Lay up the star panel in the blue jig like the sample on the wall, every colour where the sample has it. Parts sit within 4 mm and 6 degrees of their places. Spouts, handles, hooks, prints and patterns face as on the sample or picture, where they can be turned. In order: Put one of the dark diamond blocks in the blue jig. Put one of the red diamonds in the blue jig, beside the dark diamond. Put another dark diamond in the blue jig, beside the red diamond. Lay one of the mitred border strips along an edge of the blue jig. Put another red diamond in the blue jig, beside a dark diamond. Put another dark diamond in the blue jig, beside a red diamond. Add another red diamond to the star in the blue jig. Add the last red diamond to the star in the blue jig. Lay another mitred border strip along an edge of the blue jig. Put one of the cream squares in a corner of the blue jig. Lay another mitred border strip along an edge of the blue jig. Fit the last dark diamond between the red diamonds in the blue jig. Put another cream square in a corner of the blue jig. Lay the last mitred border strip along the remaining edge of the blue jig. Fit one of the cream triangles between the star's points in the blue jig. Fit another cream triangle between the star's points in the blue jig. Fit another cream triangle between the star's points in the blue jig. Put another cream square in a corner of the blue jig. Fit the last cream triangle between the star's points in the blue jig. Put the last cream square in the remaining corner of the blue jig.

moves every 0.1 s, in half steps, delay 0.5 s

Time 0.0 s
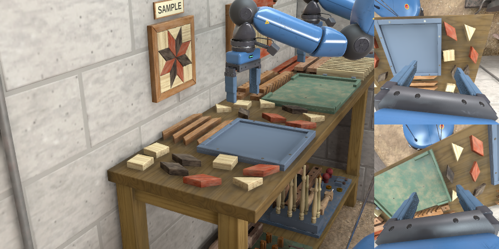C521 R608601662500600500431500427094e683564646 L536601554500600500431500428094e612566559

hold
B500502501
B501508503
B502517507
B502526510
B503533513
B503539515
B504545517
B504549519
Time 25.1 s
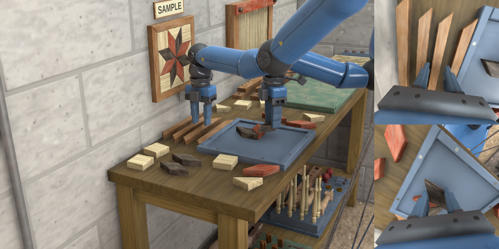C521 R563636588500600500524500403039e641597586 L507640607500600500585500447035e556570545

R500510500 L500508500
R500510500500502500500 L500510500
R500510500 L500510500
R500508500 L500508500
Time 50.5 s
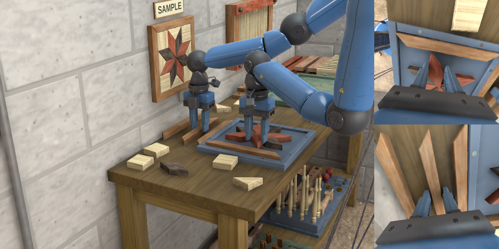C521 R505645608500600500585500448033e581561597 L548639565500600500414500552039e592597501

L500504500
hold
hold
R500498500500500500487 L500500500500500500531
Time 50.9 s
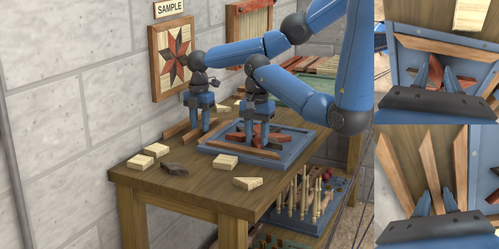C521 R505645608500600500585500448033e581561597 L548642565500600500415500553039e592597501

hold
hold
hold
hold
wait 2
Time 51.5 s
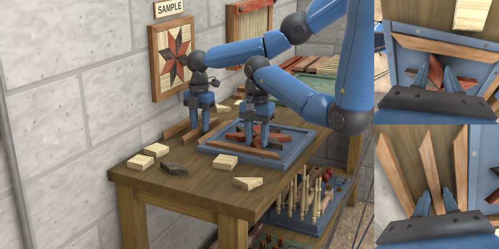C521 R505645608500600500585500448033e581561597 L548642565500600500415500553039e592597500

hold
R502496499 L500496500
R502480499 L500486500
R500462500 L495476496
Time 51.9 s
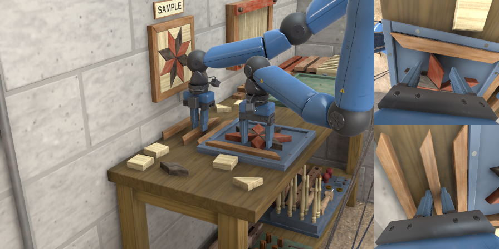C521 R505645608500600500585500448024e581561597 L548642565500600500415500553070e592597500

R500448500 L483470488500498500500
R501448502 L469468476500496500500
R500466500 L446478456500492500500
R503484498 L428492439500490500500
R511494491 L422502434500488500500
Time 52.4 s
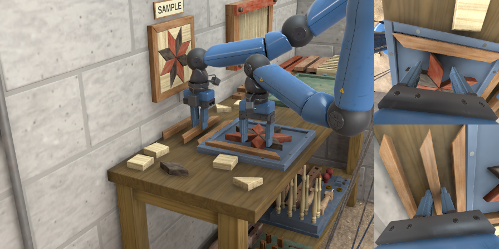C521 R505641608500600500585500448024e583564596 L547639565500600500415500553070e592597501

R528498481 L428508439498490501500
R558500463 L446512453498492501500
R587500449 L464514470
R605498437 L482512483500498503500
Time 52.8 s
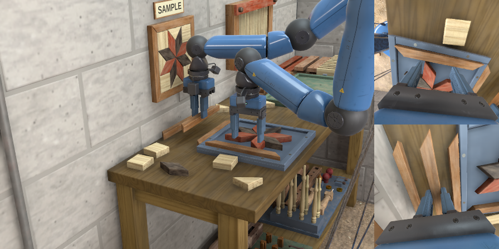C521 R506633607500600500585500448024e585566596 L534635554501600500412500547070e590597501

R615500430499500498500 L494508492
R617500428
R615500430
R617502428
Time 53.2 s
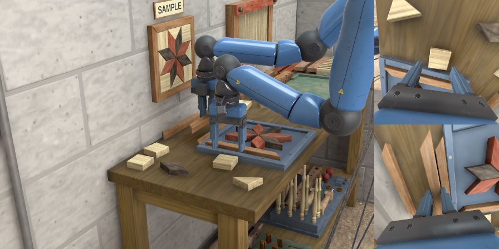C521 R520633598499600500585501448024e598579592 L523638545501600500409500542070e587597501

R615502430
R610502433
R599504439
R576506452
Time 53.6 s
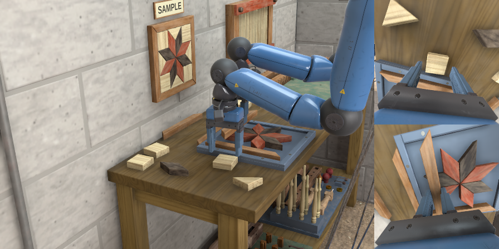C521 R543632585499600500585501448024e621592586 L522638544500600500409500542070e587597501

R551508468
R525508483
R508506494
hold
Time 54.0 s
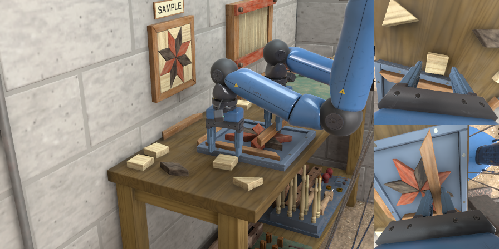C521 R567633570499600500585501448024e642597584 L522638544500600500409500542070e587597501

hold
hold
R502500499 L500500500
R500504497 L500504500
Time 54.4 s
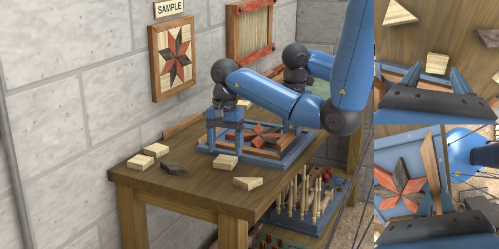C521 R574634566500600500585500448024e648597585 L522639544500600500409500542070e587597501

R499508498 L500510500
R499510498 L500512500
R500510500 L500508500
R500510500 L500508500
R500510500 L500508500
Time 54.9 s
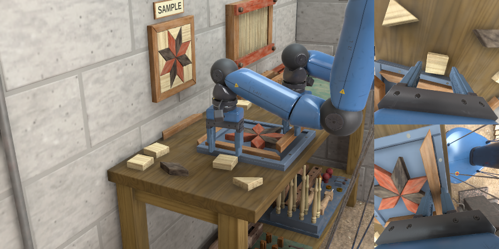C521 R574635565500600500585500448024e649598585 L522639544500600500409500542070e587597501

R500510500 L500508500
R501510502 L500508500
R501512502 L500510500
R500512500 L500510500
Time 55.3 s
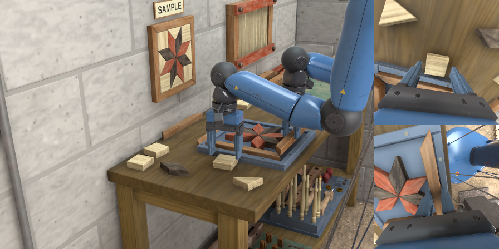C521 R574637565500600500585500448024e649598585 L522641544500600500409500542070e588597500

R502510499 L500508500
R502508499 L500508500
hold
hold
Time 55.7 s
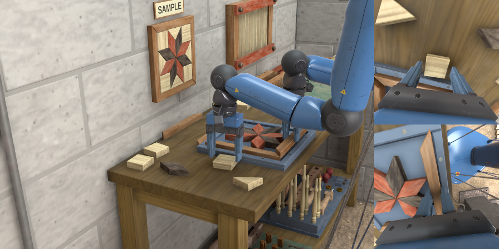C521 R574640565500600500585500448024e650598585 L522643544500600500409500542070e588597500

R500500500
hold
R500500500500500500514 L500500500500500500482
hold
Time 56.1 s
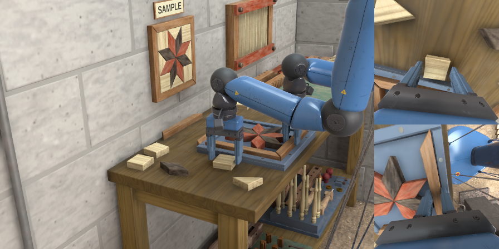C521 R574642565500600500585500448024e650598585 L522645544500600500409500542070e588597500

hold
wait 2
R500500500
R500498500 L500496500
R500490500 L500482500
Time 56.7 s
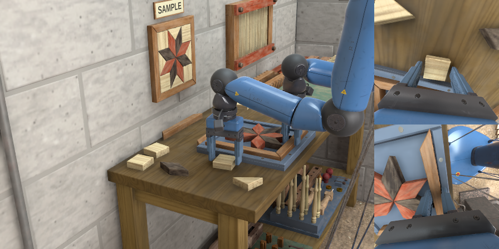C521 R574642565500600500585500448038e650598585 L522645544500600500409500542061e588597500

R498480501 L503466500500498500500
R489470509 L507452502499494498500
R472466519 L514446505500486500500
R447476533 L527460509500466500500
R424488546 L541482514500448497500
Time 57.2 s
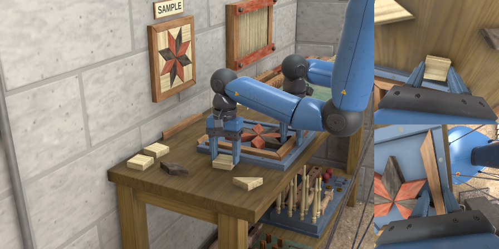C521 R574642565500600500585500448038e650598585 L522645544500600500409500542055e588597500

R412494552 L549494518500438497500
R410498556 L555498519500434500500
R408498558 L559500521500430500500
R407498556 L559500521500428500500
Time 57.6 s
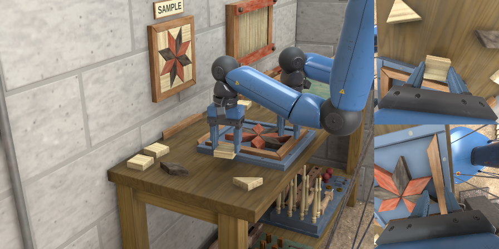C521 R569635568500600500585500448038e643597584 L525634545499600500406499534055e588597500

R407498556 L557500519500428500500
R410500556 L557500519502430499500
R413504554 L553500520502434499500
R419508549 L549502518502438499500
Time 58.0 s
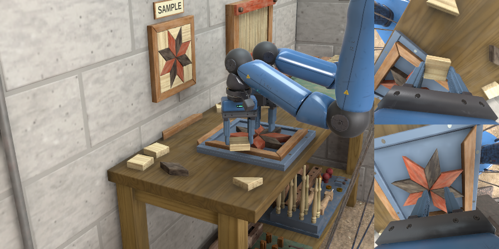C521 R550635580501600500585499448038e625593585 L536633549500600500401500486055e593597497

R438514537 L538506514500452500500
R458518524 L527506509500468500500
R479516511 L515506503502482499500
R491510502 L506504501502492499500
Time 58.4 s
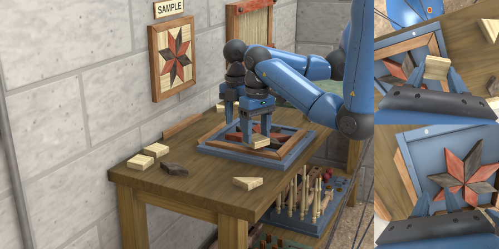C521 R530635593501600500585499447038e606585589 L549633554500600500422500437055e597598494

R497506500
hold
hold
R502500499500500500462
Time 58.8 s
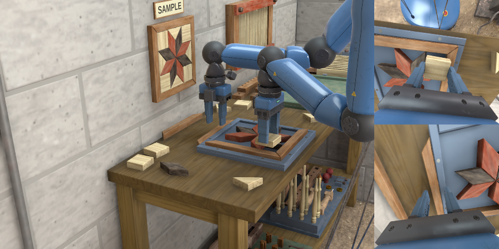C521 R517638600501600500585499447038e596578592 L556634556499600500446500416055e598598492

hold
hold
hold
hold
hold
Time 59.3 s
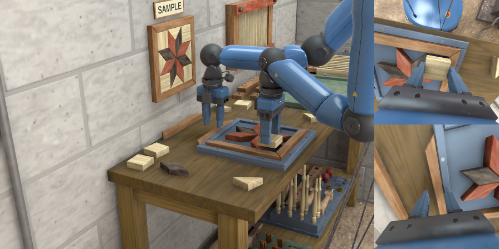C521 R517639601500600500585500447038e596578592 L556635556500600501448501415055e598598492

hold
hold
R500500500501500502500
R500502500504498509500
R502506499509498516500
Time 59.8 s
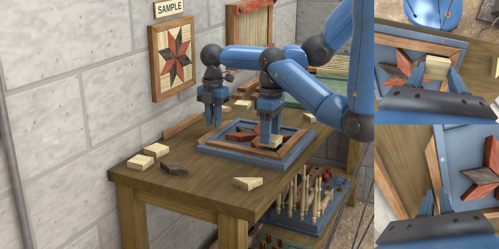C521 R517639600500600500585500448000e596578592 L556635556500600501447501415055e598598492

R502508499512500519500
R500508500511502517500
R500510500509500516500
R500510500508500514500
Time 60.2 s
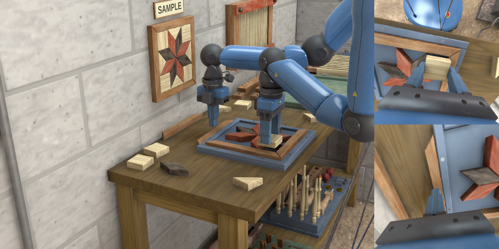C521 R517639600499600501585502448000e598579592 L556635556500600501447501415055e598598492

R500510500507500512500
R498508501504500509500
R495504504504500505500
R492502506
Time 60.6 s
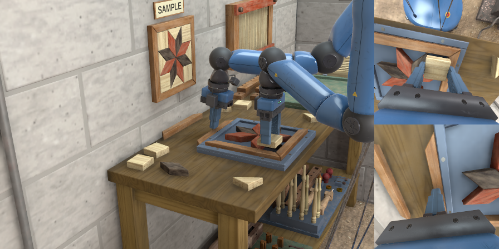C521 R517641600486599509584517448000e606584589 L556635556500600501447501415055e598598492

R488504507
R488504507
R492504506
R492504506
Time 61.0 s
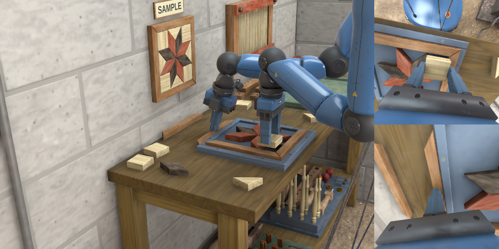C521 R516642601478597513582526450000e609587588 L556634556500600501447501415055e598598492

R490504507
R490504507
R490504507
R492502506
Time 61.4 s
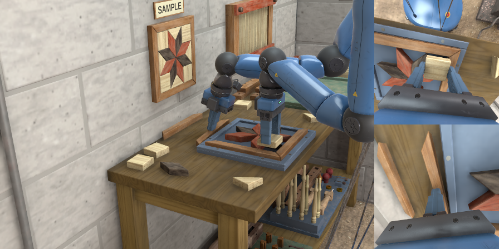C521 R514642602478596514582526450000e607585589 L556635556500600501447500415055e598598492

R494500505498500497500
R497496502495500494500
R498490501496500491500
R500488500496500491500
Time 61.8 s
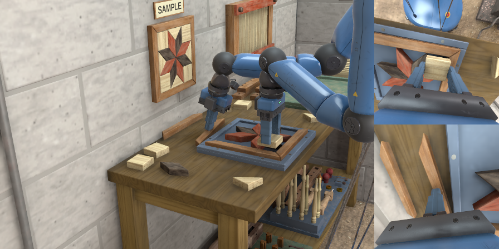C521 R512642603477596514582526450000e605584590 L556635556500600501447500415055e598598492

R500490500
R502496499499500498500
R500496500
hold
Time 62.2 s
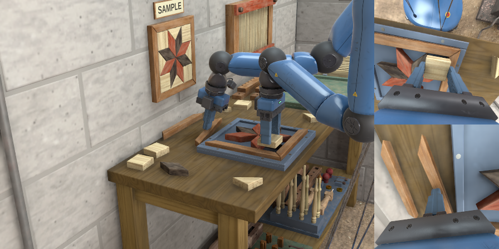C521 R511642604482598511584521449000e602582591 L556635556500600501447500415055e598598492

hold
R503496498493500488538
R509492496487500480500
R508488497487500480500
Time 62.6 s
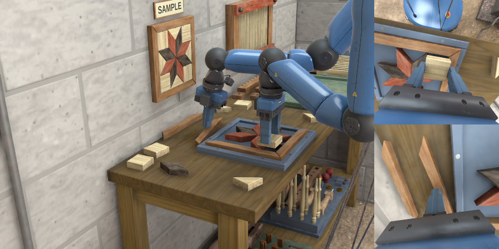C521 R511640604484598510584519449000e600581591 L556635556500600501447501415055e598598492

R508492497489500483500
R503494498494500489500
hold
R502498499
